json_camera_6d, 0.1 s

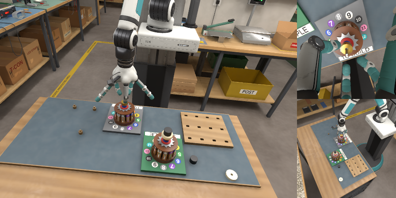R -103 -14 797, -9 79 60, -18 -61 77, 47, tips 0 -32 147, 112 -36 130, 18 25 146, -19 25 146, -112 -37 129. Base. Camera 639, 8 -79 -60
{"arm": {"position": [-0.103, -0.014, 0.797], "rotation": [-0.980, 0.039, -0.195, -0.178, -0.608, 0.774], "gripper": 0.047, "thumb": [0.000, -0.032, 0.147], "index": [0.112, -0.036, 0.130], "middle": [0.018, 0.025, 0.146], "ring": [-0.019, 0.025, 0.146], "little": [-0.112, -0.037, 0.129]}, "base": [0.000, 0.000, 0.000]}

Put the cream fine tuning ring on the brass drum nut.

{"arm": {"position": [-0.088, -0.031, 0.774], "rotation": [-0.978, 0.056, -0.203, -0.195, -0.606, 0.771], "gripper": 0.051, "thumb": [0.000, -0.033, 0.147], "index": [0.113, -0.037, 0.129], "middle": [0.020, 0.027, 0.146], "ring": [-0.020, 0.027, 0.146], "little": [-0.112, -0.036, 0.130]}, "base": [0.000, 0.000, 0.000]}
